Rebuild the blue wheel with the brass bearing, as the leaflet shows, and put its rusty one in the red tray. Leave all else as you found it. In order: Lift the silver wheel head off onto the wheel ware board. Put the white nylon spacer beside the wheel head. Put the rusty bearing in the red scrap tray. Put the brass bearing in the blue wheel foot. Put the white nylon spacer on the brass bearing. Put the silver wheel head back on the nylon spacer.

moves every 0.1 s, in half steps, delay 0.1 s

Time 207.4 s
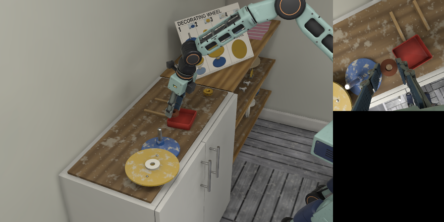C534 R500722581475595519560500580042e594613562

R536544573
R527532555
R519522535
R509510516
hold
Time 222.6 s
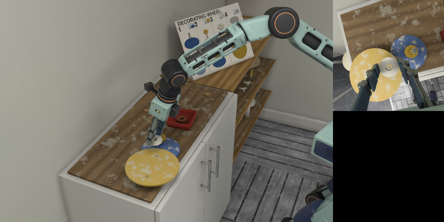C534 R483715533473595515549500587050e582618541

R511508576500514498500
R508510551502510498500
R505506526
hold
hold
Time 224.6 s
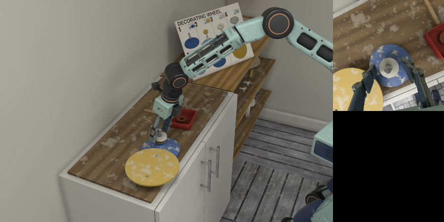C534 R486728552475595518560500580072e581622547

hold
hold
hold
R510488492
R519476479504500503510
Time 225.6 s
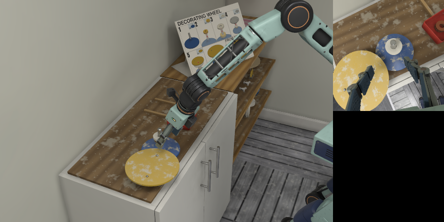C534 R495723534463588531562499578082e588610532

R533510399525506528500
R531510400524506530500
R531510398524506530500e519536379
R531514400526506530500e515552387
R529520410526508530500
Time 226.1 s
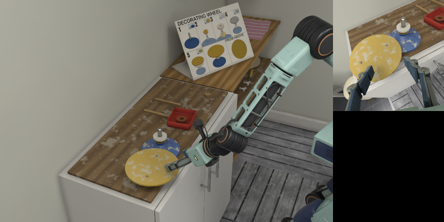C534 R504726506444566550566499575082e594612496

R523534427526508530500
R517548448525508528500
R506562471525508526500
R494564489527510526500
R469554504528510524500
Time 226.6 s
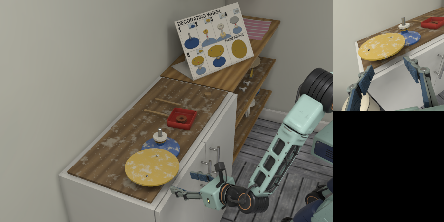C534 R508739491436536568573500569082e595637470

R444536515524508521500
R445520519517506516500
R460510516510504510500
R478502510505500505500
hold
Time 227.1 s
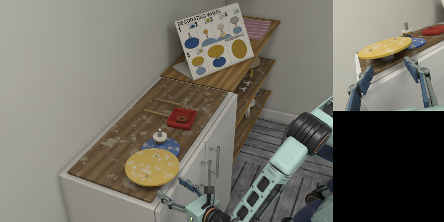C534 R496746495438513577578500563082e590668466

hold
hold
R490502510500500500497
R479504522
R464506544
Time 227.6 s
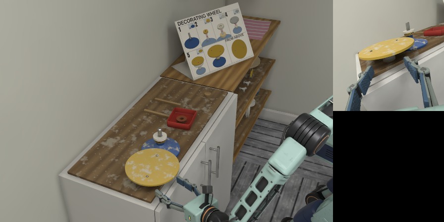C534 R495746497437513577577500563082e589669467

R453504558
R450502563
R454502554
R467500540
R479500524
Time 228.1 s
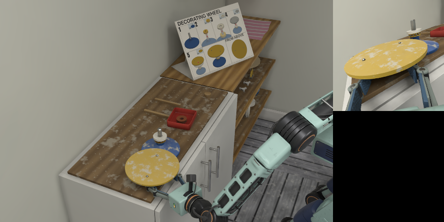C534 R483747511438513577578500563079e583673474

R489500512
R494500507500498500460
R497500504500500500460
R498500502500500500460
R500500502500500500460
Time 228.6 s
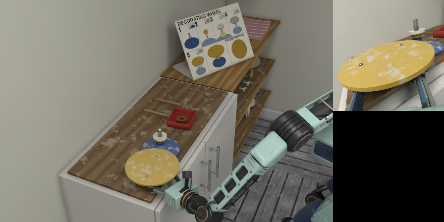C534 R481747514437513577578500563064e582673476

R500500500500500500460
R500500500500500500460
R500500500500500500490
R500500500500500500490
R500500500500500500490
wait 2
R500482500
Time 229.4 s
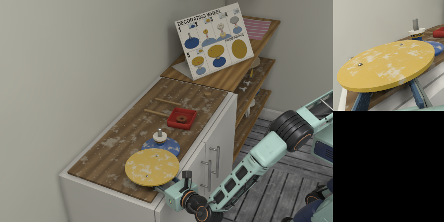C534 R481747514437513577577500563046e582673476

R502460502
R501422515
R504402529
R508398549e505398515
R511404564e506406520
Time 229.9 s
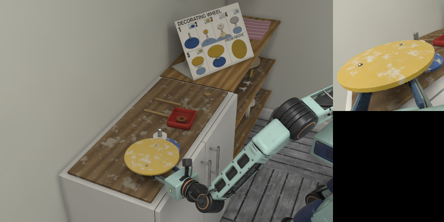C534 R481734517437514576577500564046e583659475

R514418579
R515432585
R517460593
R517484597
R512500578
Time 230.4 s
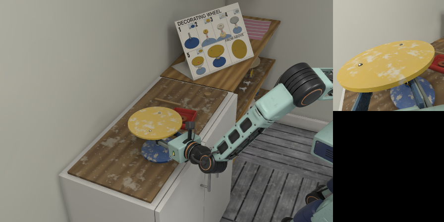C534 R485715538437514576577500564046e585638482

R508504549
R506502522
hold
hold
hold
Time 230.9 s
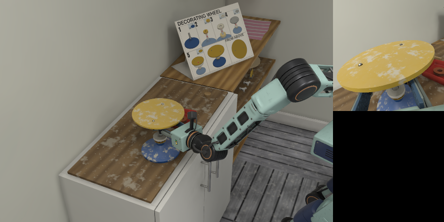C534 R487716550437513577577500563046e583637485

hold
R502506500
R502516500
R502520500
R500518500
R500522500
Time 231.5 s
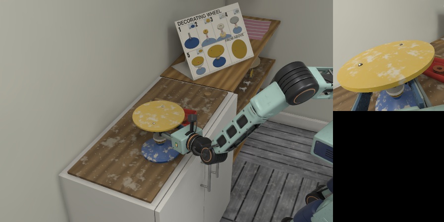C534 R487719551437513577577500563046e582640484

R500524500
R502526500
R500526500
R500518500
R500512500
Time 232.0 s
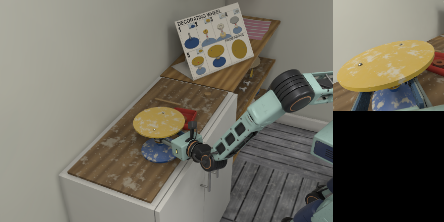C534 R487727551437513577577500563046e580646484

R500506500
R500504500500498500529
hold
hold
hold
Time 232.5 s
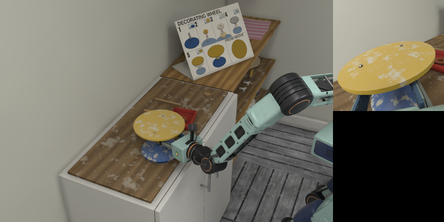C534 R487728551437513576577500564055e580648484

hold
hold
hold
hold
R511500488
R525500470
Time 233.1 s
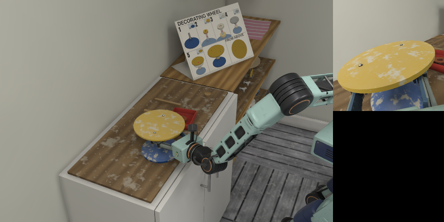C534 R487729551437513576577500564076e580648484

R544496448
R557496430500502500540
R566494420496502497540
R568492418493502494540
R568490418491502492540
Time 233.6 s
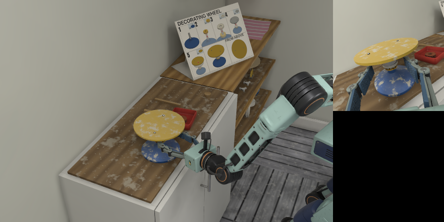C534 R499728536437515576577500564088e587642476

R563490423491502492537
R549492441493500493500
R532494462495500495500
R513498484
hold
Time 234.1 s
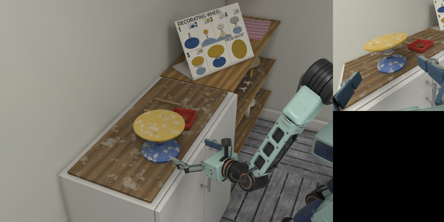C534 R514726518438524574577500564138e597631472

R500500500500502500500
hold
hold
hold
hold
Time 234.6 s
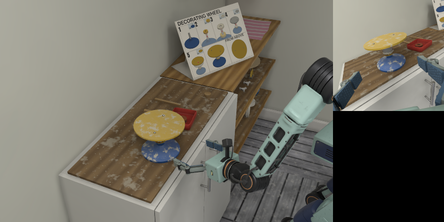C534 R514726518438524575577500564138e597631472

hold
hold
hold
hold
hold
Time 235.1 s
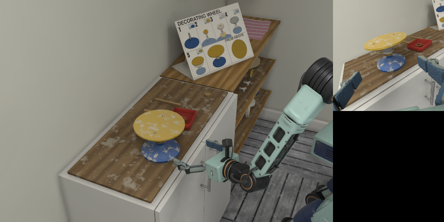C534 R514726518438524575577500564138e597631472

done
